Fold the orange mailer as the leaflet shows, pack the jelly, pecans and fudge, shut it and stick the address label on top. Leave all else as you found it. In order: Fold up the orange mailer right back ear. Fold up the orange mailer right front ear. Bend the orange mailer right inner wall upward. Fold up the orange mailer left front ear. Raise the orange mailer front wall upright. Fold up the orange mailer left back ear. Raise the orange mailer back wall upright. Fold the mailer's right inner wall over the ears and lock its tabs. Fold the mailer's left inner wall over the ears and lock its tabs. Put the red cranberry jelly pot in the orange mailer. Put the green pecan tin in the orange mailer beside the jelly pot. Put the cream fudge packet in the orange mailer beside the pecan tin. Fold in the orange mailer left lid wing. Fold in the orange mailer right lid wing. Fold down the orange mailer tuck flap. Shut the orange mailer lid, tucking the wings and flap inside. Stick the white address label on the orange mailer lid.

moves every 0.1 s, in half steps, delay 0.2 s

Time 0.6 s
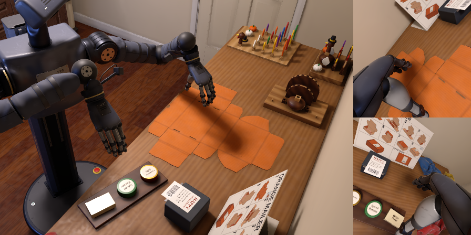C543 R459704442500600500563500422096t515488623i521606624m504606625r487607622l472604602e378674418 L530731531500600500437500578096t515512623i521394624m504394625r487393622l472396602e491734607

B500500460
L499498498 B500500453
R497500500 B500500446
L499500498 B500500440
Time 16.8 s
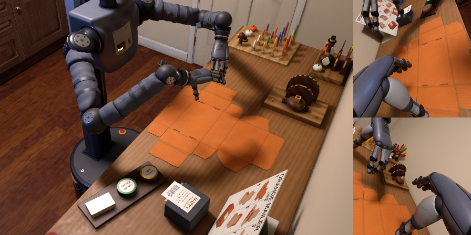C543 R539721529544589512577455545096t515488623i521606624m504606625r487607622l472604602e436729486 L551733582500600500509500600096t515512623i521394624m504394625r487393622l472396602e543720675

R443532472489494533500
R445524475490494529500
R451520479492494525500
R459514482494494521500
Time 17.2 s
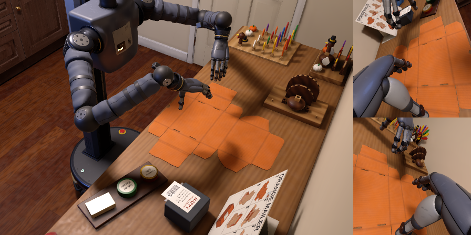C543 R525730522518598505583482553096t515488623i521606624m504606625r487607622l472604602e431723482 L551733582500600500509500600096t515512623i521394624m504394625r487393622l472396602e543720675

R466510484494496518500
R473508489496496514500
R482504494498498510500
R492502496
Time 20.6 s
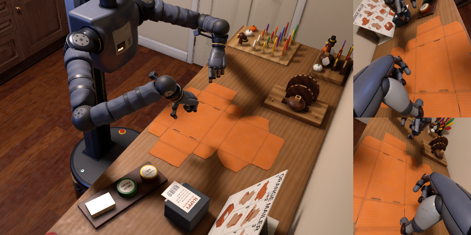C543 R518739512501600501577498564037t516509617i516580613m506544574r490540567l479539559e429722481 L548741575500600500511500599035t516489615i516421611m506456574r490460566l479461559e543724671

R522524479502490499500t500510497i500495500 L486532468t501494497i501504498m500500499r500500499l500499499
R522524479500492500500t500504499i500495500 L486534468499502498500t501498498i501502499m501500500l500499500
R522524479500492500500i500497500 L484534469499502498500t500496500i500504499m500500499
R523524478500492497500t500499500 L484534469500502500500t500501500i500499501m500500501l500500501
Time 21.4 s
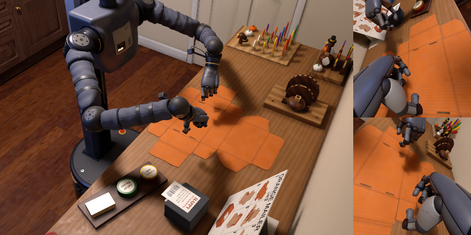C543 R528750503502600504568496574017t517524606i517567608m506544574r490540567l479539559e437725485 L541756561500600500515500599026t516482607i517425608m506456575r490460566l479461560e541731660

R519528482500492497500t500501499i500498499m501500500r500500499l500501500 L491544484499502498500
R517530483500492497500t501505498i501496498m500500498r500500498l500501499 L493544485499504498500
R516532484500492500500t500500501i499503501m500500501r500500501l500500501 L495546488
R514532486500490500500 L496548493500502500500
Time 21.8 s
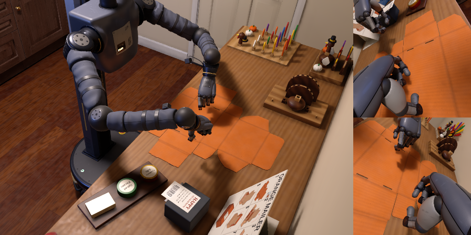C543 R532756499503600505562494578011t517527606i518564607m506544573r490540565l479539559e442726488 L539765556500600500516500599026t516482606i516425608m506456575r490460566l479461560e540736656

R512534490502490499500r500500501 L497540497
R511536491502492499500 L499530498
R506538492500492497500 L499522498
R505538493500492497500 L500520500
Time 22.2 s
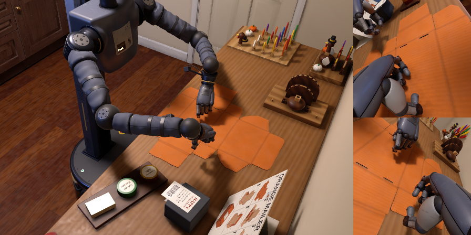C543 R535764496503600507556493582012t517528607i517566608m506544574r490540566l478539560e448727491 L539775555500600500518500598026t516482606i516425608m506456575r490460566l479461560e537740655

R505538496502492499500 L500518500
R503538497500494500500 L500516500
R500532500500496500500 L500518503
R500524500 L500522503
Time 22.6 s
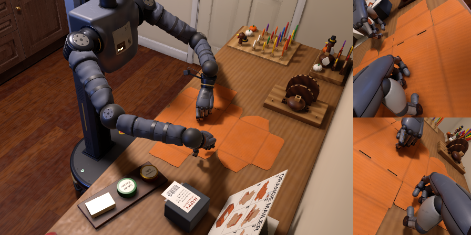C543 R536772495504600508551491586012t517528607i517566608m506544574r490540566l478539560e451729494 L538779554500600500518500598026t516482606i517425607m506456575r490460566l479461560e536742656

R502516499 L501524502
Li500499502
hold
hold
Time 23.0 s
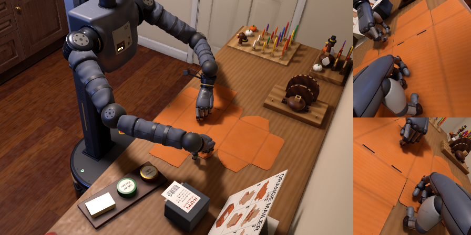C543 R536776495504600508550491586012t517528607i517566608m506544574r490540566l478539560e453731495 L538779555501600499518500598026t516481606i516425606m506456575r490460566l479461560e536742656

Lt500501501i499499502
hold
R505502496
R506504495 L500526503i499499503
Li499498503
Lt501502501
hold
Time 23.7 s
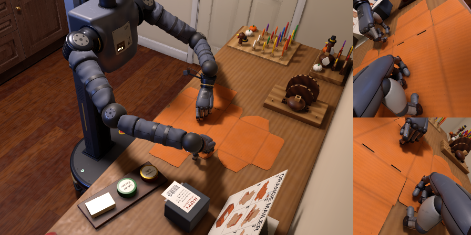C543 R536776494504600508550491586012t517528607i517566608m506544574r490540566l478539560e453730495 L538779554501600499518501598026t516481606i516425607m506456575r490460566l479461560e536742656

hold
R500512497 L500528503
R499522498 L500530503i499497503
R503518503
R509508508 Li499496503
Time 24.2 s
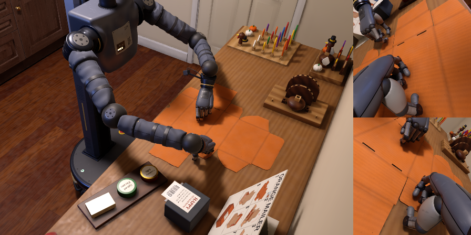C543 R536778494504600508550491586012t517528607i517566608m506544574r490540566l478539560e453731496 L538779554501600499518501598026t516482606i516426607m506456575r490460566l479461560e536742656

R510506512 Lt501501501
R512504514
R510496512
R511488509t501501499e499490496 Li499495503
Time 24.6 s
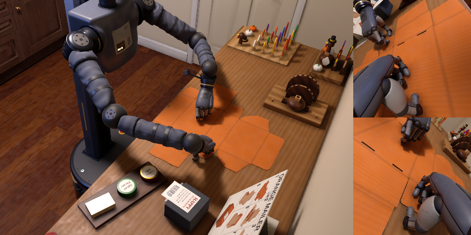C543 R537779496504600507550492586013t517527607i517566608m506544574r490540566l478539560e453732496 L538779554501600499518501598026t516482606i516426607m506456575r490460566l479461560e536742656

R511478509t501503498
R512468514t501504497
R513464518503498497500t500505496 Li499494503
R518460524507498496500
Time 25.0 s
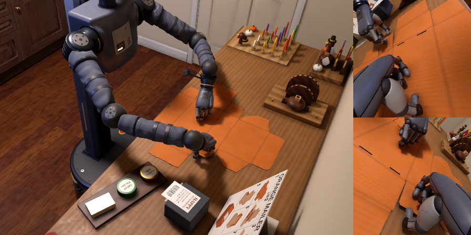C543 R537775497504600507550492586016t517524609i517566608m506544574r490540566l478539560e453730495 L538779554501600499518501598026t516482606i516426607m506456575r490460566l479461560e536742656

R523458533512500495500t501506496
R528462542515500493500t501506497
R533482548518498490500t501505498 Li499493503
R534500553519498489500t501504499
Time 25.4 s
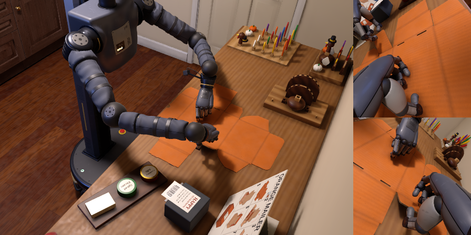C543 R540765502508599513550485585013t517527604i517566608m506544574r490540566l478539560e453728495 L538779554501600499518501598026t516482606i516425607m506456575r490460566l479461560e536742656

R534514553521500490500 Lt502501502i499493504
R534522553519500492500t501498503 Lt502502502
R537528553t500497503
R534534550t500497504 Li498493504
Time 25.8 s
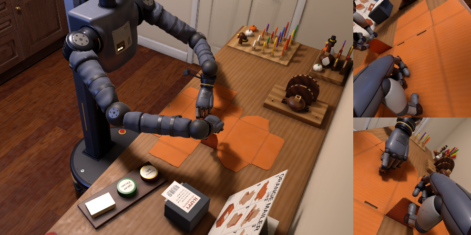C543 R547764514515595526548470583008t518532602i517567608m506544574r490540566l478539560e456732498 L538779554501600499518501598026t516481606i516425607m506456575r490460566l479461560e536742656

R528546542502500499500t500497504
R522550529
R513534513t500498502
R505508503
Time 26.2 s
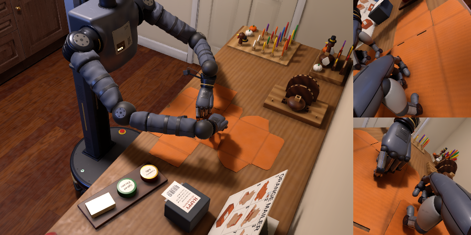C543 R553772525517594530547466582012t518528607i517567608m506544574r490540566l478539560e461736505 L538779554501600498518501598026t516481606i516425607m506456575r490460566l479461560e536742656

R497472500497502503500e490488482
R486442499494502505500t499500500 Li498492504
R461430494493500504500
R436436489494498505500t500501499 Lt502503502
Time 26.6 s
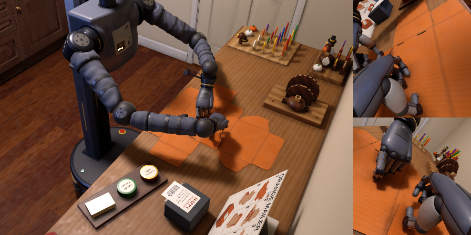C543 R553769526516595528548468582014t518526608i517567608m506544574r490540566l478539560e461736505 L538779554501600499518501598026t516481606i516425607m506456575r490460566l479461560e536742656

R415462480494500505500
R403488477494500505500
R398502478495500504500t500500499
R398508484495500507500e403502462 Li498491504
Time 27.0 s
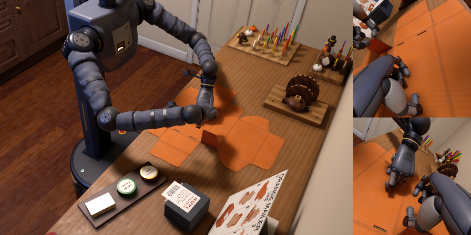C543 R537758523513597521549475584013t517527607i517567608m506544574r490540566l478539560e448735495 L538779554501600499518501598026t516481606i516425607m506456575r490460566l479461560e536742656

R396512491495498507500e401494466
R395514497494498505500
R396516501494500505500
R399524504495500507500
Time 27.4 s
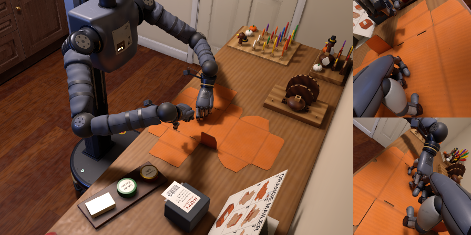C543 R513759521510598517549480585013t517527606i517567608m506544574r490540566l478539560e426736486 L538779554501600499518501598026t516482606i516425607m506456575r490460566l479461560e536742656

R410542505495500507500 Li498490504
R429562505494498505500
R459566503494498505500
R484560500494500505500
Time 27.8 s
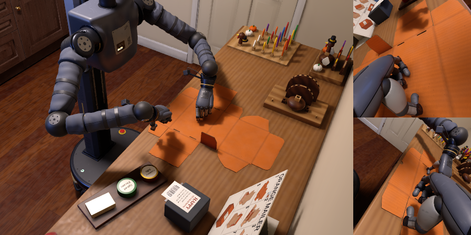C543 R491766522507599511550487586013t517527606i517567608m506544574r490540566l478539560e404733483 L538779554501600499518501598026t516481606i516425607m506456575r490460566l479461560e536742656

R499548498
R504536499
R507522502
R511510507 Li498489504
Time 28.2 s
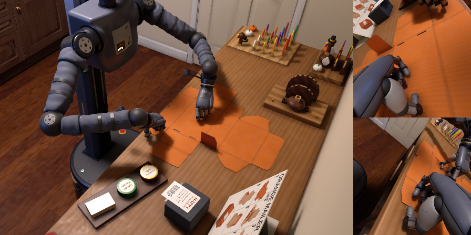C543 R487778523505600508550491586013t517527606i517567608m506544574r490540566l478539560e398734484 L538779554501600499518501598026t516481606i516425607m506456575r490460566l479461560e536742656

R512504511
R512502514i500501501
R511494509 Lt502504502
R509486508 Li498490505
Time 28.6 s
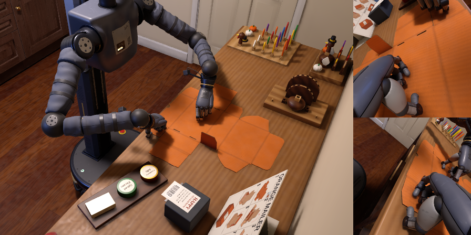C543 R488779525505600507550491586014t517526607i517566607m506544574r490540566l478539560e399736485 L538779554501600499518501598026t516481606i516425607m506456575r490460566l479461560e536742656

R508478509t500503499
R509470511t499504498
R514462517503498500500t500505497 Lt502502502i498490504
R516458523506500498500t500507496 L501532504
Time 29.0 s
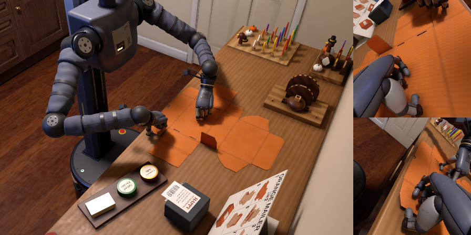C543 R489775526505600507550491586017t517524609i517567608m506544574r490540566l478539560e401735485 L538778554501600498518501598027t516483607i516424608m506456575r490460566l479461560e536742656

R523458530512500495500
R528462539516498491500t499508496
R533480548519498489500t499508497
R534498553521500490500
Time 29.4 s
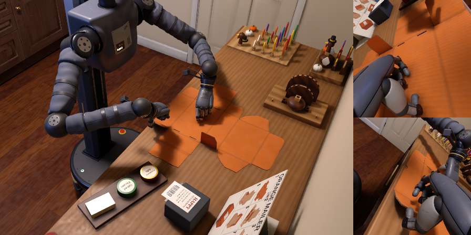C543 R491765530508599513550485585015t518525605i517567608m506544574r490540566l478539560e403735484 L538778554501600498518502598027t516482607i516424608m506456575r490460566l479461560e536742656

R535512551521500490500e518530516
R535520551519500492500t501498503 Lt503502502
R537524553t501497503
R535532551t501496504 Li498491504
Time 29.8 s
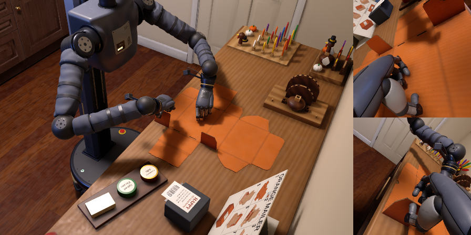C543 R498764542515595526548469583007t517533603i517567608m506544574r490540566l478539560e408740487 L538779554501600498518502598027t516482607i516424608m506456575r490460566l479461560e536742656

R529544541502500499500t500496504 Li498492504
R520550527t500496503
R512534514
hold
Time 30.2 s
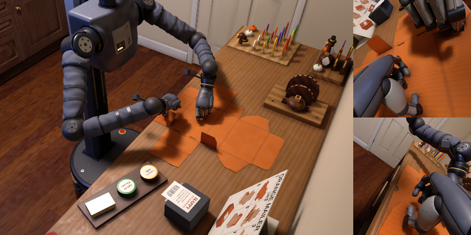C543 R504772553517594530547466581011t517529607i517567608m506544574r490540566l478539560e414747491 L538779554501600498518502598027t516481607i516423608m506456575r490460566l479461560e536742656

Rt500499500
hold
R505498496 Li499493504
R509472489497500503500t500500499 Lt503502501
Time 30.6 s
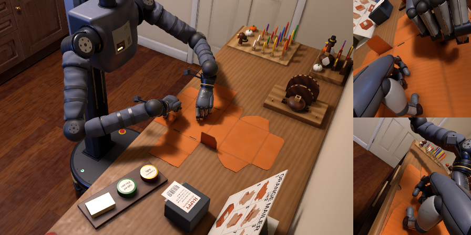C543 R505774554517594529547466581013t517527607i517567608m506544574r490540566l478539560e415749493 L538779554501600498518502598027t516482607i516424608m506456575r490460566l479461560e536742656

R516442482494500505500
R518430459494500505500
R518432435494500505500 Li498493503
R515456412494500505500t500501500
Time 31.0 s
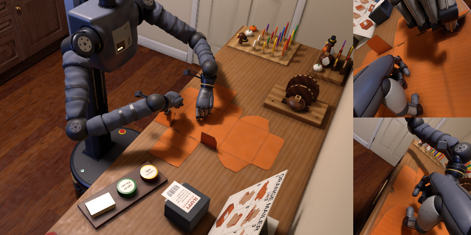C543 R507765551515595526548469582014t517527607i517567608m506544574r490540566l478539560e418746491 L538779554501600498518502598027t516482606i516424608m506456575r490460566l479461560e536742656

R510482397493500504500
R505498391493500504500
R500506391494500505500 L500530503i498494504
R489516394492500506500
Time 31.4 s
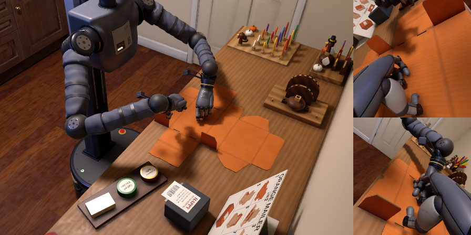C543 R509757532513597521549475584013t517527606i517567608m506544574r490540566l478539560e420738487 L538779554501600498518502598027t516482606i516424607m506456575r490460566l479461560e536742656

R481522396491500505500
R475524398491500505500
R473530400492500506500e478480490
R475544408494500505500
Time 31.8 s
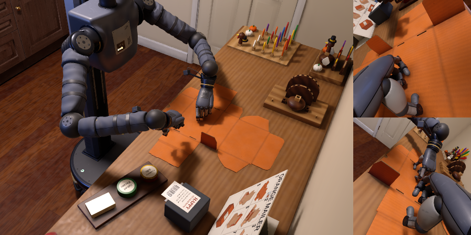C543 R505760508509598516549482585013t517527606i517567608m506544574r490540566l478539560e416734484 L538779554501600498518502598027t516482606i516424608m506456575r490460566l479461560e536742656

R477558420493500504500 Li498494504
R486562446491500505500
R495558475492500506500 Lt502502502i498495504
R502548493495500504500
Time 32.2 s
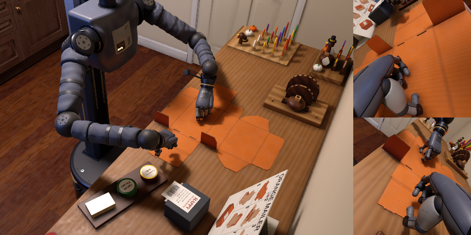C543 R499771489506599510550489586013t517527606i517567608m506544574r490540566l478539560e413733483 L538779554501600498518502598027t516482606i516424608m506456575r490460566l479461560e536742656

R504536499 Li498495503
R507522502
R509510508
R512506514 Lt502501501
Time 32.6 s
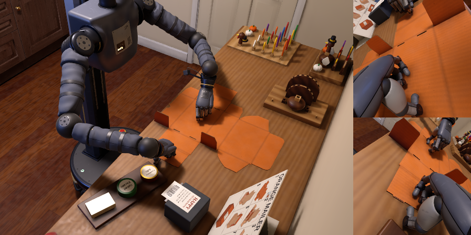C543 R498779488504600508550491586013t517527606i518566608m506544574r490540566l478539560e413735484 L538779554501600498518502598027t516482607i516424608m506456575r490460566l479461560e536742656

R513502515
R509494511
R509484508
R511472509t500503498
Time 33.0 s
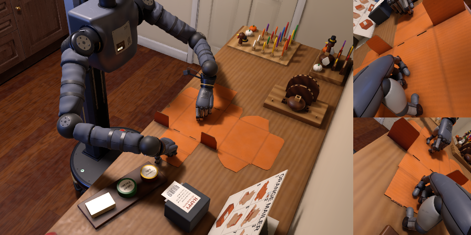C543 R500779490504600507550492586015t517525608i518567608m506544574r490540566l478539560e414735484 L538779554501600498518501598027t516482607i516424608m506456575r490460566l479461560e536742656

R510464512t500504497
R515460518t500505497
R519456526t500506496
R525454536506498498500t500507496
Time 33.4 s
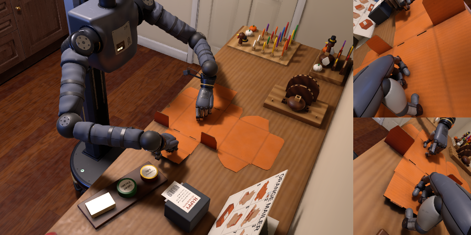C543 R500772491504600507550492586016t517524608i518567608m506544574r490540566l478539560e414734484 L538779554501600498518501598027t516482607i516424607m506456575r490460566l479461560e536742656

R530458545507498496500
R534474550506500498500t500507497e520498502 Lt503500501
R533492548506500498500t500506498
R526514541
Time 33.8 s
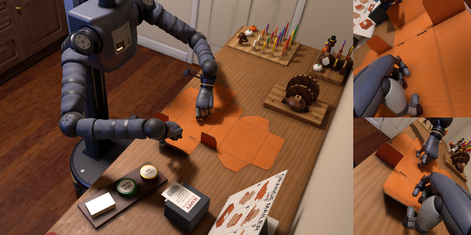C543 R504762498506599510550488586013t517527604i518567608m506544574r490540566l478539560e417732483 L538779554501600498518501598027t516482606i516424608m506456575r490460566l479461560e536742656

R520530527t500501502 Li499496503
R513530515
Rt500494506
Rt500496505
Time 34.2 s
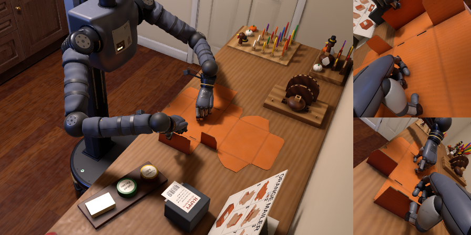C543 R509763506507599511549487586007t517533602i518567608m506544574r490540566l478539560e421733484 L538779554501600498518502598027t516482606i516424607m506456575r490460566l479461560e536742656

Rt500496504m500500502 Li499497504
Rt500497503
Rt500498501
hold
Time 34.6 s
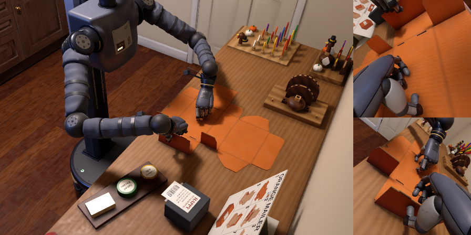C543 R509764507507599512549486586012t517528608i517567608m506544574r490540566l478539560e421734485 L538779554501600498518502598027t516482606i516424607m506456575r490460566l479461560e536742656

hold
Rt500500499
R502502496t500501499i500495500 Li498497503
R493504480t500502499
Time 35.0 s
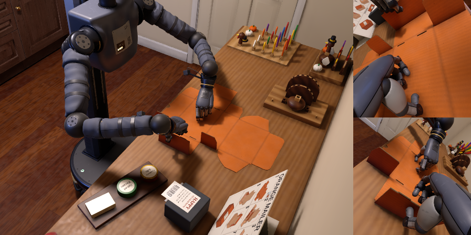C543 R509764507507599512550486586014t517526608i517567608m506544575r490540566l478539560e421734485 L538779554501600498518502598027t516482606i516424608m506456575r490460566l479461560e536742656

R486506468t500501499i500494500
R489504475i501494499
Ri501494499
Ri501495500
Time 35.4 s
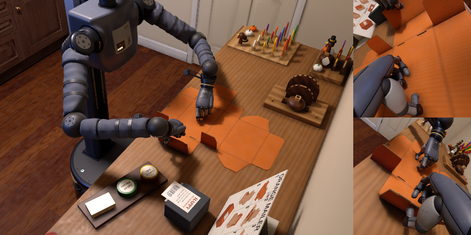C543 R507765503507599512550486586011t517527607i518561608m506544575r490540566l478539560e419734484 L538779554501600498518502598027t516482606i516424608m506456575r490460566l479461560e536742656

Ri500495500
Ri500495500 Lt502500502
Ri500497500
Rt501506498i501496497m500500498r500500499l501500499 Li499497503
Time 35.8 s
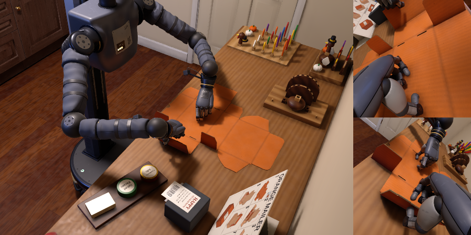C543 R506765502507599512550486586008t517527607i519555608m506544575r490540566l478539560e418734484 L538779554501600498518502598027t517482606i516424608m506456575r490460566l479461560e536742656

Rt501514495i502491493m500500497r500500497l501500497
Rt502520491i503486489m500500497
Rt502517491i503487490m500500497r500500497l501500497
R506494500t503519490i503485491m500500497r500500497l500500498 Lt501499502
